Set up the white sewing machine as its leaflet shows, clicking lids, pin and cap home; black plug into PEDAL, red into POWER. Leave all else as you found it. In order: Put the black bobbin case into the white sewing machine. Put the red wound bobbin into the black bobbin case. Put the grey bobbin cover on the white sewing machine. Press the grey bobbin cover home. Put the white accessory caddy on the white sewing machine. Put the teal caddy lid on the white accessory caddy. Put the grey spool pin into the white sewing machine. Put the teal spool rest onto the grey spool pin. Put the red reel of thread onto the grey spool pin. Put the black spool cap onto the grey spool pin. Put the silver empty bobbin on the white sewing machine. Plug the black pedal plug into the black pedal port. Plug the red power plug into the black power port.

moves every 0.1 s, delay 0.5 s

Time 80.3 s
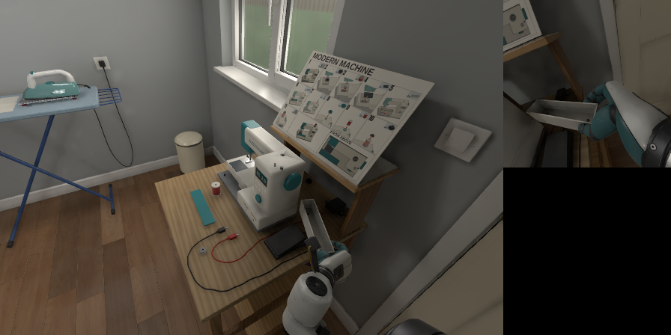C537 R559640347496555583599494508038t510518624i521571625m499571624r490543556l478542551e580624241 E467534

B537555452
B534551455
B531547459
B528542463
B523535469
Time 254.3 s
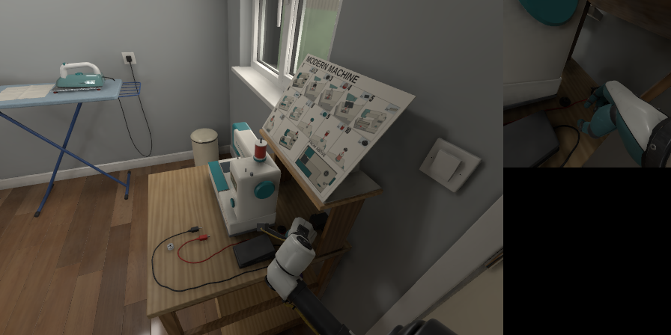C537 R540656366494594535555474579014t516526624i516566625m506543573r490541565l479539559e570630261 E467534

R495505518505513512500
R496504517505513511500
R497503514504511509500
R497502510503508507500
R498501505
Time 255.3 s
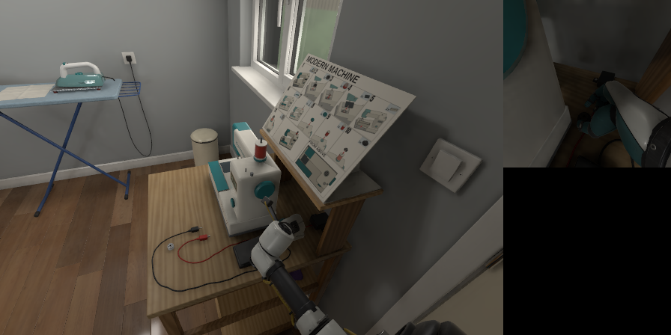C537 R536662383480581555591495541018t515523625i515570626m506543574r490541566l478539560e554633273 E467534

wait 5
R501502498
R502506497
R501508497
R500507498
R500506498
R500504499
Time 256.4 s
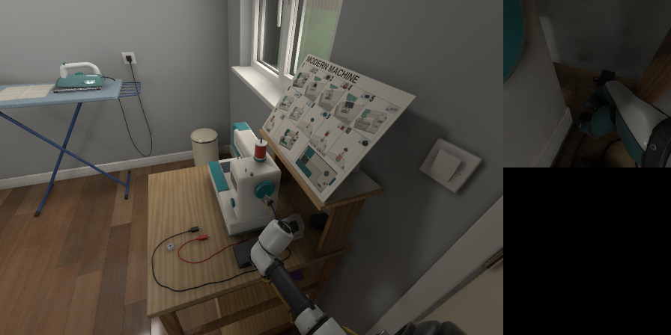C537 R536663384480581555592496540018t515523625i515570626m506543574r490541566l478539560e554633274 E467534

hold
hold
R499498499
Rt500507500i500494500
hold
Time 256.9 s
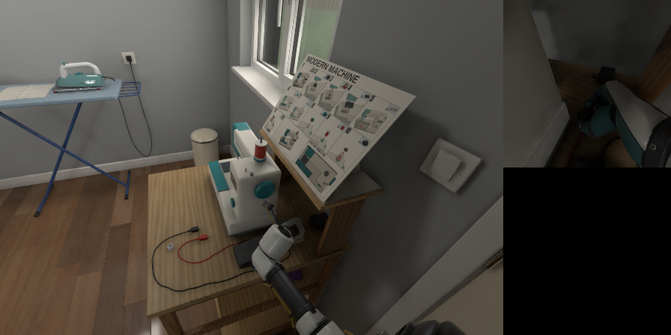C537 R536667383480581555592496540018t515523625i515570626m506543574r490541566l478539560e554633272 E467534

Ri500494500
Rt500505500i501494500
Rt500505500i501494500
Rt500505500i501493500
Rt500503499i500496499
Rt500507498i501492497m500500498r500500498l500500498
Rt500508497i501491496m500500497r500500497l501500497
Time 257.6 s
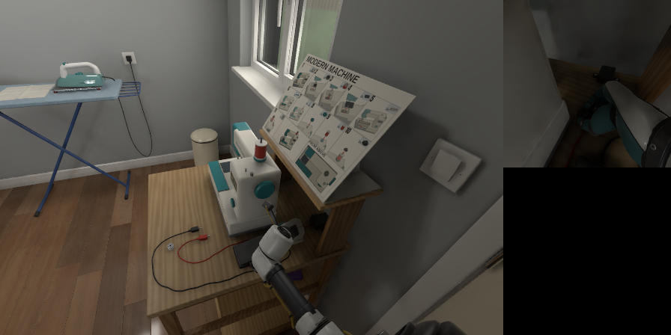C537 R536667383480581555592496540009t515530625i515565626m506543574r490541566l478539560e554633272 E467534

Ri501491497m500500497
Rm500500497r500500497l501501497
Rm500500497r500500497
hold
Rm500500497r500500497l500500498
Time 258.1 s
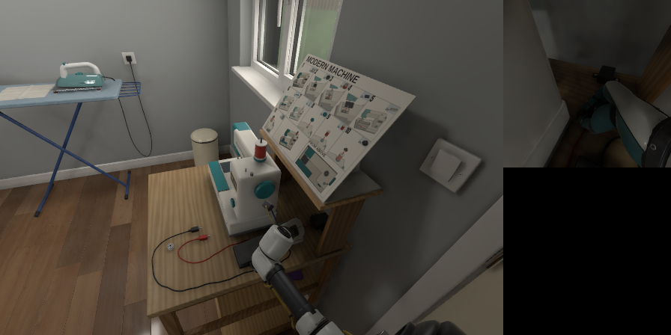C537 R536667383480581555592496540006t515531625i516562626m506543574r490541566l478539559e554633272 E467534

hold
Rm500500497r500501497l500500498
R499498499
hold
Rm500501498r499501499l500501499
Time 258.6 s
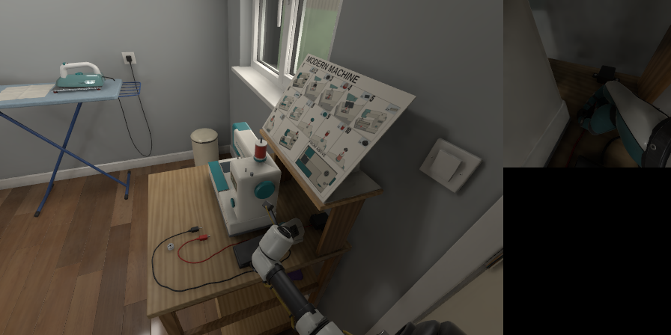C537 R536667383480581555592496540007t515531625i515562626m507544568r490541560l479540554e554633272 E467534

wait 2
R499477496501500501500
R499456491502499501500
R498449480504496501500
R496454472505493500500
R490456472504492499500
R483456478503491498500
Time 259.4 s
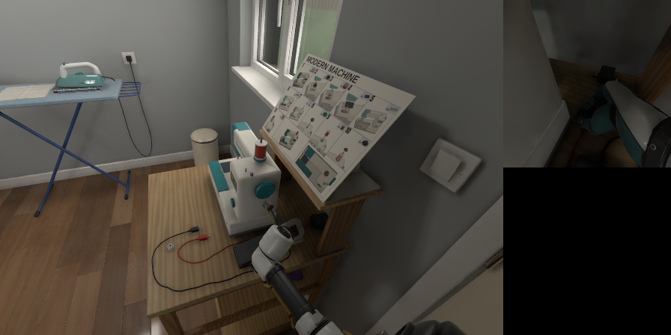C537 R536667383480581555592496540007t515531625i515562626m507545564r490542557l478541552e554633272 E467534

R476455482502490497500
R474455484501490496500
R474454485500490496500
R476455486500490497500
R480452492501490498500
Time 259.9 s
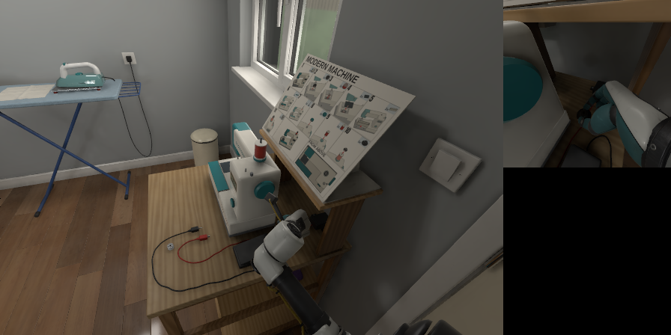C537 R533642372474577558587493548007t515531625i515562626m507545564r490542557l478541552e561633267 E467534

R485449499502490500500
R490448504502491501500
R492447507503492501500
R492447508503491501500
R493449510502491501500
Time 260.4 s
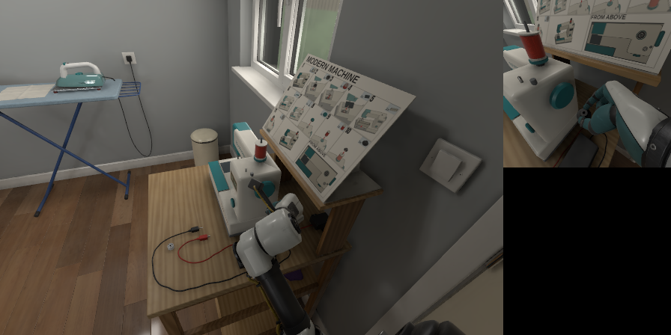C537 R521619364468578554577488563007t515531625i515562626m507545564r490542557l478541552e547636266 E467534

R497455521500492501500
R501464534497493500500
R506473542494493500500
R508479544494494500500
R507483539495496500500
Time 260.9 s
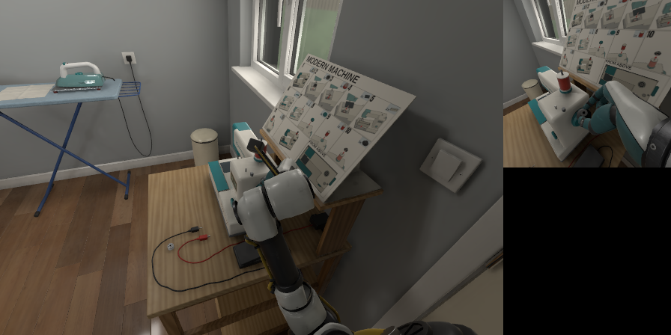C537 R515592367459575551566486574007t515531625i515562626m507545564r490542557l478541552e539630286 E467534

R504486532496497501500
R502489524497497500500
R502492517498498500500
R501495509
hold
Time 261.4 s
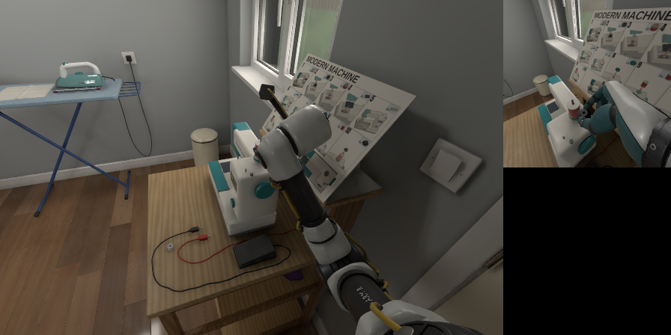C537 R517578386453579540556492582007t515531625i515562626m507545564r490542557l478541552e553611312 E467534

hold
hold
hold
hold
hold
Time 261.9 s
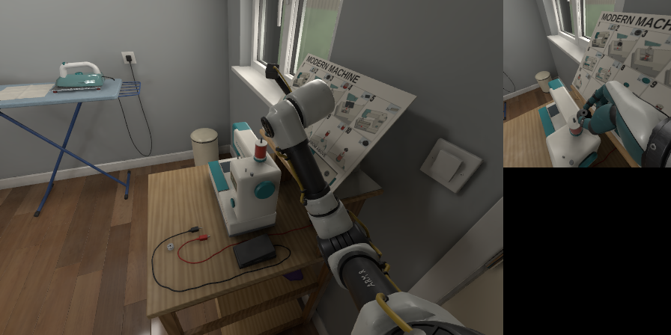C537 R518574396452580534553496585007t515531625i515562626m507545564r490542557l478541552e554602319 E467534

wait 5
R492498501
R484498502
R482501502499499499500
R487503501
R494504500
R499504499
hold
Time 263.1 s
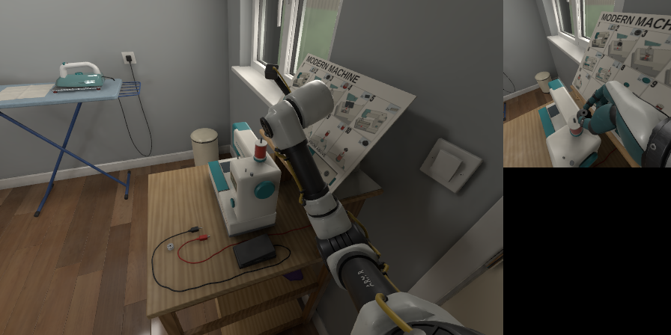C537 R517574396451580535553496584007t515531625i515562626m507545564r490542557l478541552e551603319 E467534

R500500498
hold
hold
hold
hold
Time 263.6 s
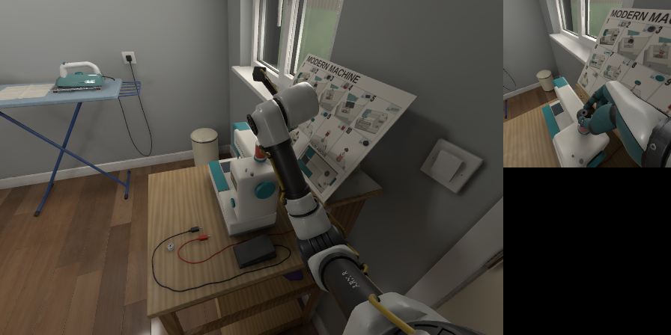C537 R512576397452581533553496585007t515531625i515562626m507545564r490542557l478541552e543605319 E467534

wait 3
R499499499
R499501499
R500502499
R500501498
R500500498
R499498498
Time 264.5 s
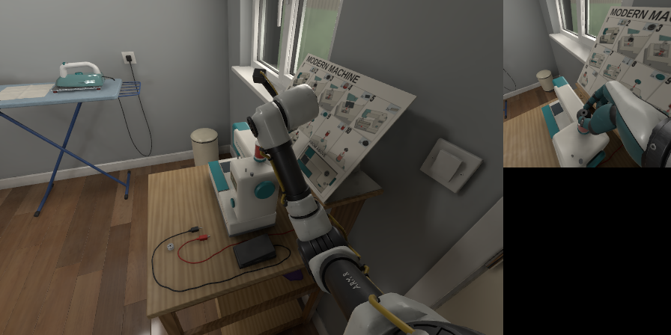C537 R512577397452581534553496585007t515531625i515562626m507545564r490542557l478541552e543605319 E467534

hold
hold
hold
hold
hold
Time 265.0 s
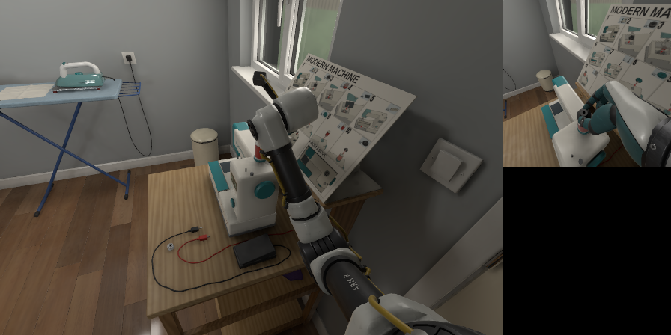C537 R512578397452581534553496585007t515531625i515562626m507545564r490542557l478541552e544606318 E467534

R504492497501501500500
R508488496
R511488496
R512492496
R510495496500500501500
R507496496
R503497497
hold
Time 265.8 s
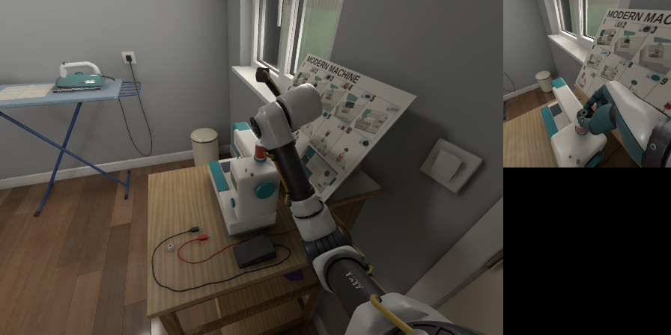C537 R515576397452581535553495584007t515531625i515562626m507545564r490542557l478541552e546605319 E467534

hold
hold
hold
hold
hold
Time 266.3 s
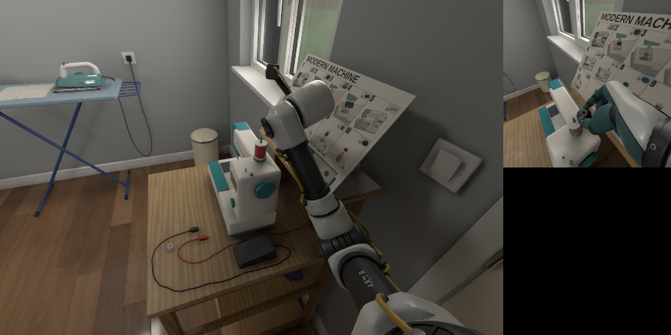C537 R518574396451580535553496584007t515531625i515562626m507545564r490542557l478541552e554603319 E467534

R492498501
R484498503500500499500
R482500503
R486502501
R494504500
R499505499
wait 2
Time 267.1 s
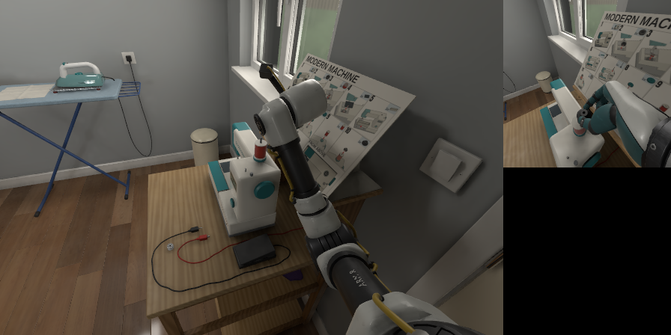C537 R514574397452581534553496585007t515531625i515562626m507545564r490542557l478541552e548603320 E467534

hold
hold
hold
hold
hold
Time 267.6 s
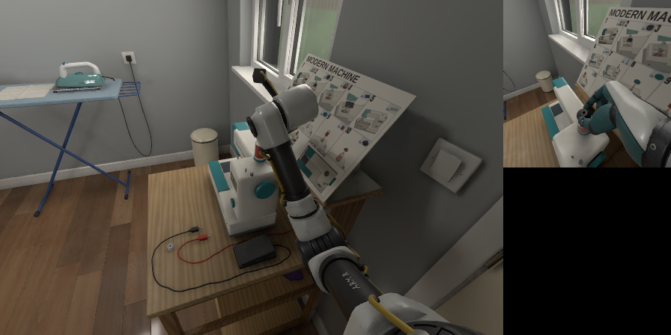C537 R512577398452581535553496584007t515531625i515562626m507545564r490542557l478541552e543605319 E467534

R500499499
R500500499
R499501498
R499501498
R499501498
R500501499
R500501499
R500502498
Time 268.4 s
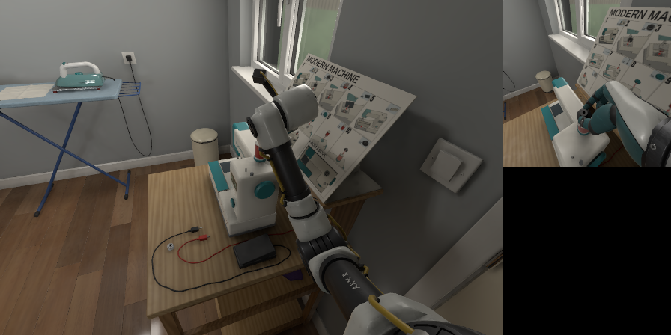C537 R512577398452581535553496584007t515531625i515562626m507545564r490542557l478541552e543605318 E467534

R499502498
R499503498
R499502498
hold
R500498499
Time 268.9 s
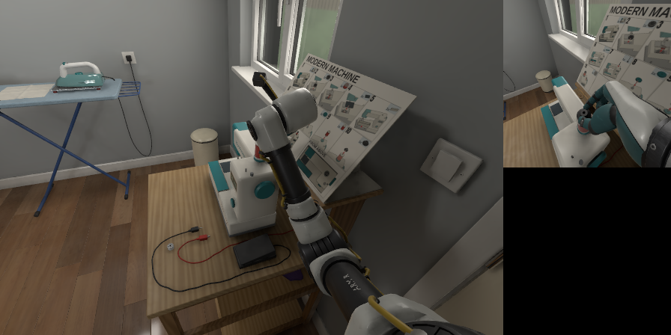C537 R512579398452581535553496584007t515531625i515562626m507545564r490542557l478541552e544606318 E467534

hold
hold
hold
hold
hold
hold
